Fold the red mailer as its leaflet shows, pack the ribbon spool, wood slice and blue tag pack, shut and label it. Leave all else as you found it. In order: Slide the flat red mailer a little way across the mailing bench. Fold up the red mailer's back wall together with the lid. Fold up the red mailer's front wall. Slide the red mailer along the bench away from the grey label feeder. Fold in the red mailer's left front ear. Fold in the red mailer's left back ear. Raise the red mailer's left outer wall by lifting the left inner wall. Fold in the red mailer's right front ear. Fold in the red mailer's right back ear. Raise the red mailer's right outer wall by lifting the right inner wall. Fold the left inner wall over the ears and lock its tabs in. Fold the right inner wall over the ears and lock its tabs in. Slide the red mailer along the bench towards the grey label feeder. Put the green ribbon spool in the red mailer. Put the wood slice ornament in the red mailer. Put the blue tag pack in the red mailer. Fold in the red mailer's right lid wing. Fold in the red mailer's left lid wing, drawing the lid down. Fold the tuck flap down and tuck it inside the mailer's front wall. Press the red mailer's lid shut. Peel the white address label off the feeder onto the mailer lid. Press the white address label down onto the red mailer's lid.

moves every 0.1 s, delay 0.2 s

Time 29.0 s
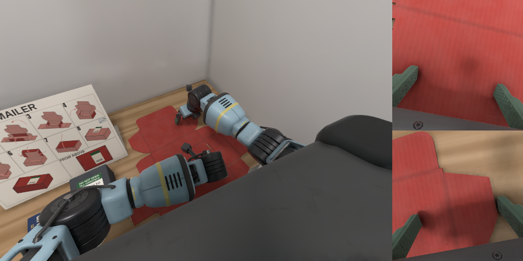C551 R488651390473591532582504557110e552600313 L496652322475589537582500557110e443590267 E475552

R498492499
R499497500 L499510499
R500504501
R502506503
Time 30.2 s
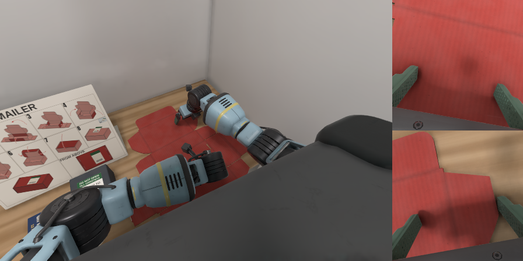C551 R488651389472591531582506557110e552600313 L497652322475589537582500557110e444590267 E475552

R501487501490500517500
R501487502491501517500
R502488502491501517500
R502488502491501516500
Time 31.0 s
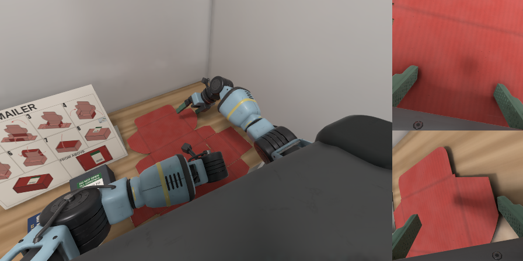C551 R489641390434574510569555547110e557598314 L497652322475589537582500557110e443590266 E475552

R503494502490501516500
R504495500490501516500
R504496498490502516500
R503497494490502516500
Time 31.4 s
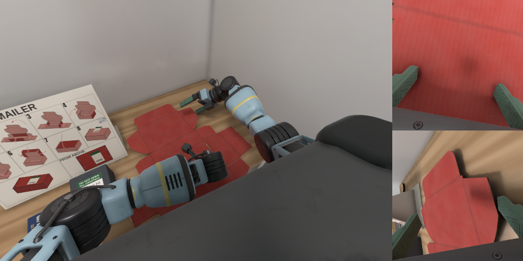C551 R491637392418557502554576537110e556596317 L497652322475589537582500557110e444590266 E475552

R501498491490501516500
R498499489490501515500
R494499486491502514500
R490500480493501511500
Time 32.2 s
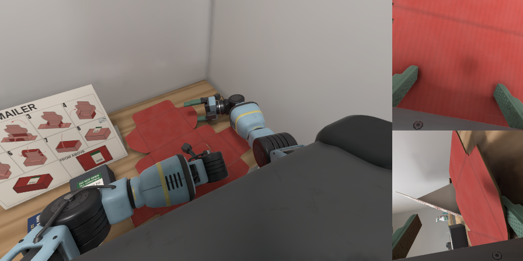C551 R489635380402518496518598513110e555603309 L497652322475590537582500557110e444590267 E475552

hold
R500497494502496506500
R502493488505493512500
R505491487506492512500
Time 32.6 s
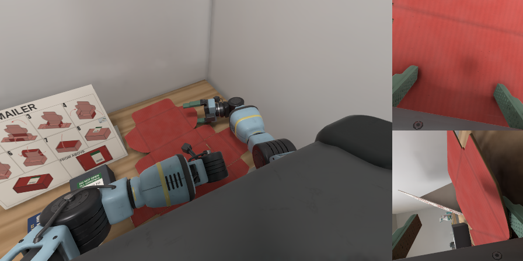C551 R489635380402518496517598513110e555604309 L497652322475590537582500557110e444590266 E475552

R506489488506491510500
R509486487508490508500
R511485485510489507500
R512486484511489506500
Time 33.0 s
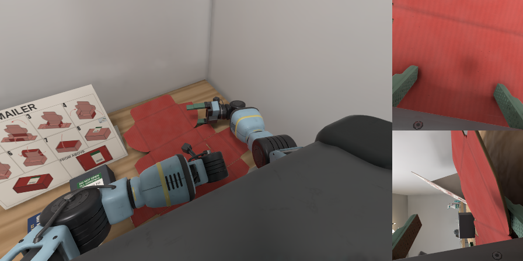C551 R491631375401503486499598522110e555601312 L497652322475590537582500557110e444590266 E475552

R513487483512489506500
R514487482513490505500
R514488481514492505500 L498510500
R515490480515493504500
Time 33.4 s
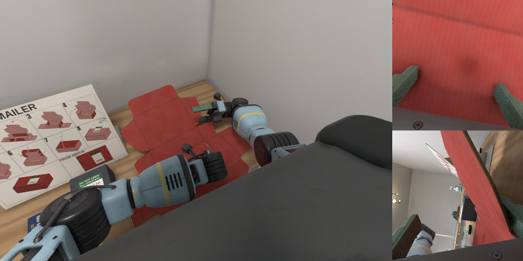C551 R495625368405496470485592537110e556600313 L497652322475590537582500557110e444590266 E475552

R516491479514494503500e518515484
R517491477513496503500e527517480
R519492474510498503500e532517476
R521494472505499502500e533516473
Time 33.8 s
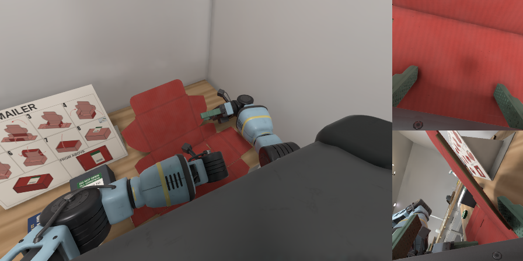C551 R501620359409498459474580554110e561606307 L497652322475590537582500557110e444590267 E475552

R522497471e535513472
R523505471498500502500e530512470
R524512471497500504500
R522520474496500504500
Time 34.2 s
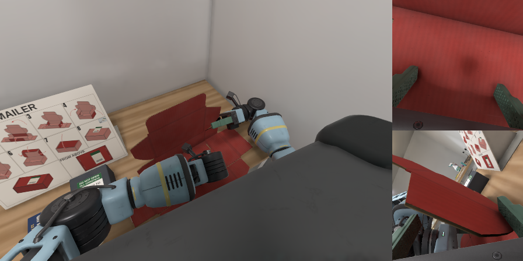C551 R510617347410499457470574561110e576613295 L497652322475590537582500557110e444590267 E475552

R519524478497500504500e513505480
R513520485497499502500e511502489
hold
hold
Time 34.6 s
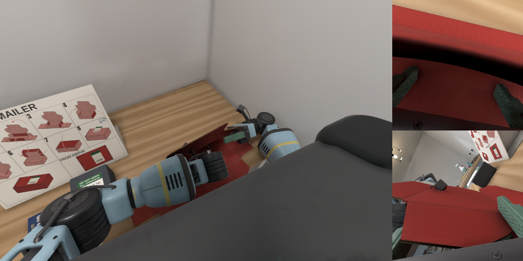C551 R519624335410491457465573559110e584617284 L497652322475590537583500556110e444590267 E475552

hold
hold
hold
R497498502498503496500
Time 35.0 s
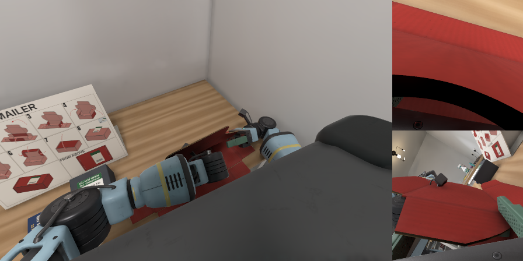C551 R520625334410490457464572559110e584617284 L497652322475590537583500556110e444590267 E475552

R493490506498506495500
R487484516499505495500
R481483527500502495500
R478488534501500496500
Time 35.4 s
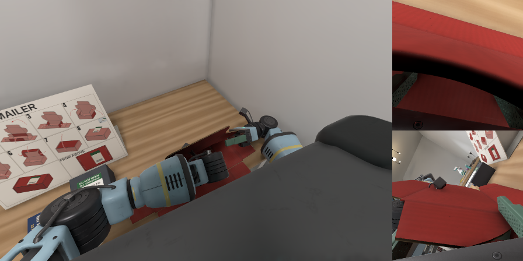C551 R519622335408493461469573561110e585617282 L497652321475590537583500556110e444590267 E475552

R478496535500499497500
R478504534498500497500
R481508532496502498500
R490508527494508500500
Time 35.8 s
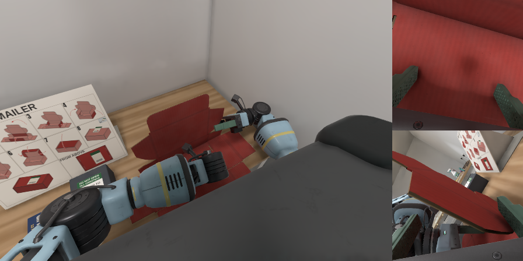C551 R510617348407499462473574562110e579613294 L497652322476590536583500556110e444590267 E475552

R499506521493514501500
R504506517494518501500
R505505515495518501500 L496509501
R506504513499518502500 L497501499500501500500
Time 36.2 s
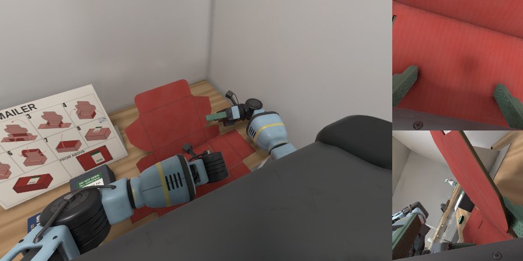C551 R505620359404497472480579558110e573611299 L497652321476590536583500556110e444590267 E475552

R506503510502519502500 L497493497499503499500
R506502507504519502500 L496491496495503497500e487494503
R507502505505518501500 L495493496491502494500e488493502
R508503506505517499500 L494498497487501492500e489497500
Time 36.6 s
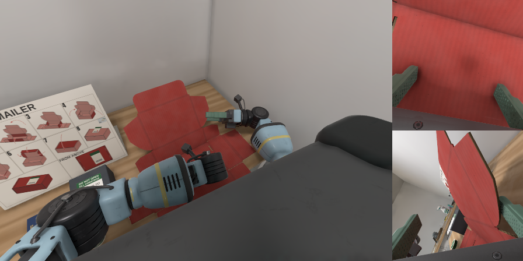C552 R507621364400494499494580560110e575616288 L497650320477590536584500554110e442590266 E475552

R508503507506517497500 L494500498484500491460
R508505505506517496500 L493502498483500491500
R509503502505515494500 L493501498484500490500
R509503496502508489500 L493501498484500490500
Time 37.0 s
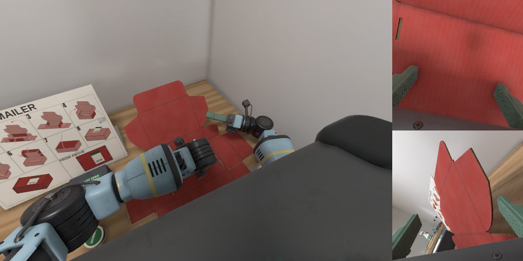C551 R510622367403494525512574566110e575621277 L494649319488597520585500553105e437588267 E475552

R510504492499502484500 L493501498484500491500
R510505490497499482500 L494500498484500491500
R509505488496498482500 L494500498484500491500
R509504487496497482500 L494502498486500491500
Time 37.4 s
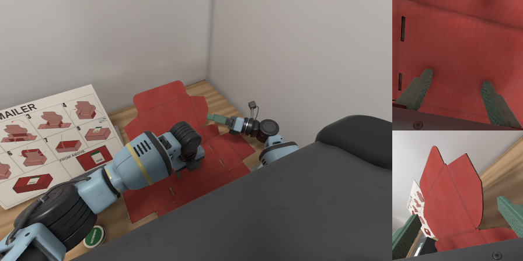C551 R515623366408507538532568566110e581622269 L491649319502600496585500553070e436588267 E475552

R509504488496497482460 L495505498488500493500
R510505488496498482460 L497512499493500496500
R510504489497498483460 L499516500
R507502493498498489473 L499513500
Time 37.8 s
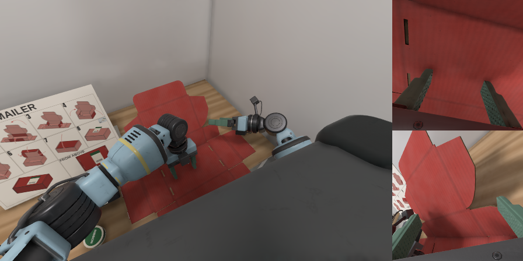C551 R519625361412534534548560564101e594617270 L489649318516596476585500553070e438587268 E475552

hold
R500502501
hold
hold
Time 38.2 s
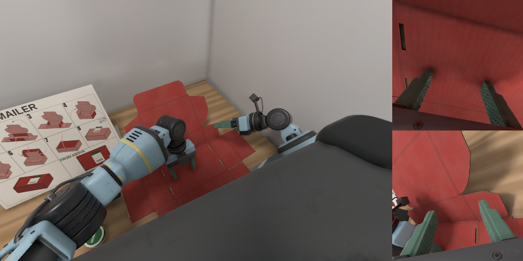C551 R522626358419549531556553563060e599614273 L488652318517595474585499553070e440588268 E475552

R499500501e511493504
Re521485508
Re525481511
Re523480511
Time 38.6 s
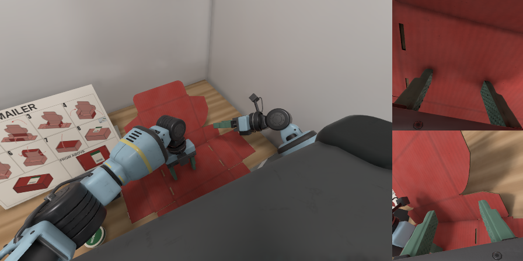C551 R521626358418549531556553563060e601613273 L489652318517595474585499553070e440588268 E475552

Re522479512
Re520478513
R501501500499500498500e518478513
R505502496498499492500e516479512
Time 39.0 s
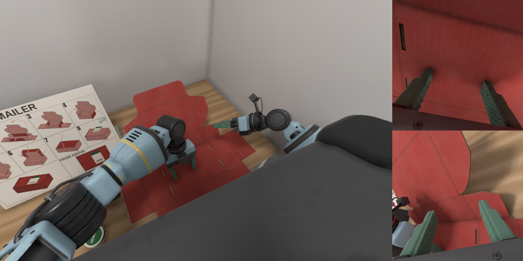C551 R521626358419549531556553563060e611605278 L489652318517595474585499553070e440588268 E475552

R500501501500500500500 L500501501500500500500
hold
hold
hold
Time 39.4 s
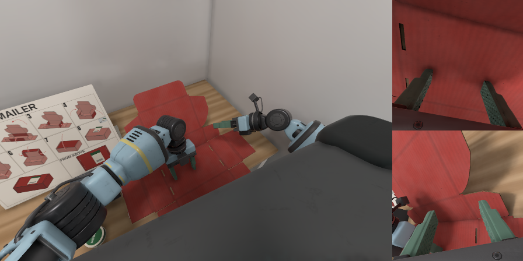C551 R522626357419550531557553563060e615600281 L489652318517595473585500553070e440588268 E475552

hold
hold
Re495506497
Re487516491
Re480522487
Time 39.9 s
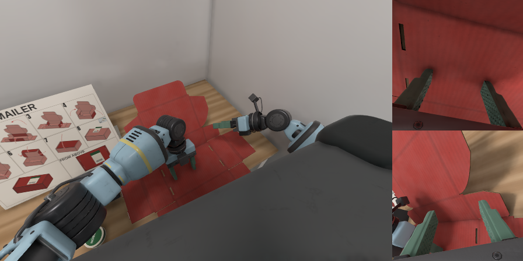C551 R521626357419550531557553563060e614601280 L489652318517595473585499553070e440588268 E475552

Re476523487
Re474522488
Re473521489
Re471519490
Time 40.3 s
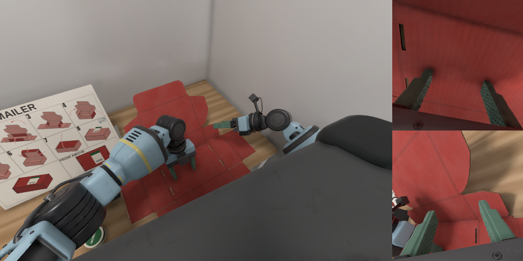C551 R521626357419550531556554563060e604611274 L488652318517595474585499553070e440588268 E475552

Re470517490
Re473514493
hold
hold
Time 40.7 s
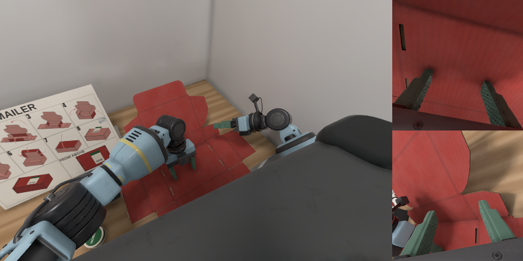C551 R521626357419550531556554563060e595617271 L488652318517595474585499553070e440588268 E475552

hold
hold
hold
Re516492504
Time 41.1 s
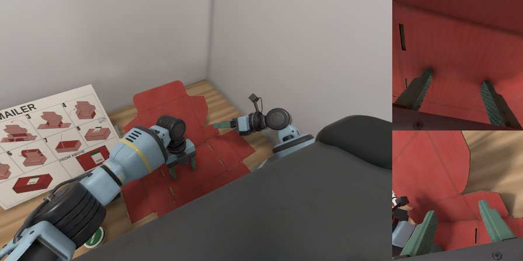C551 R521626357419550531557553563060e591618270 L488652318517595474585500553070e440588268 E475552

Re530484508
Re534479511
Re531478512
Re529477513
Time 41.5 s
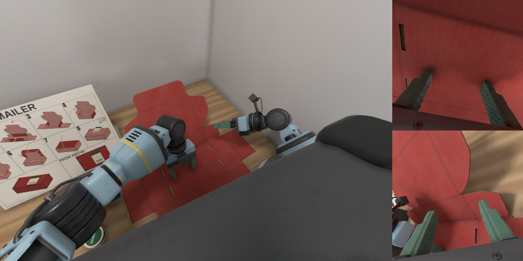C551 R521626357419550531557553563060e601613273 L488652318517595474585500553070e440588268 E475552

Re527475514
Re525474515
Re522473516
Re519473516
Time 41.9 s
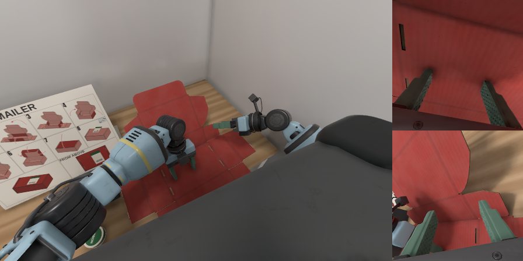C551 R521626357419550531557553563060e613602279 L488652318517595474585500553070e440588268 E475552

R501500501500500500500 L500500500
hold
hold
hold
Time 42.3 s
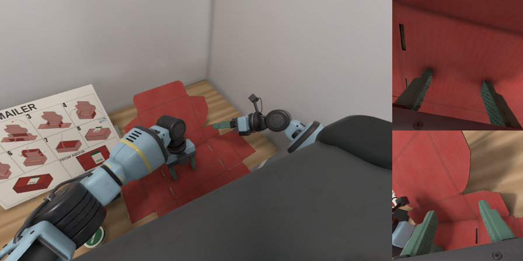C551 R521626357419550531557554562060e615600280 L489652318517595474585500553070e440588268 E475552

hold
L500483500
L500469500
L500476501
L500493500
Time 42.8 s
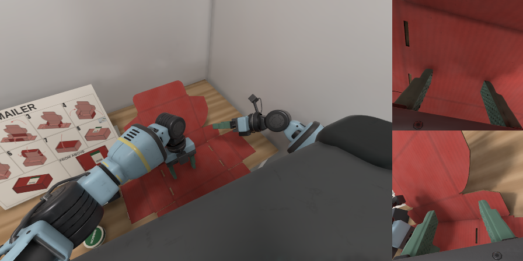C551 R521626357419550531556554562060e615601280 L488647318517595474585499553070e439587268 E475552

hold
hold
hold
B499504497
B499511492
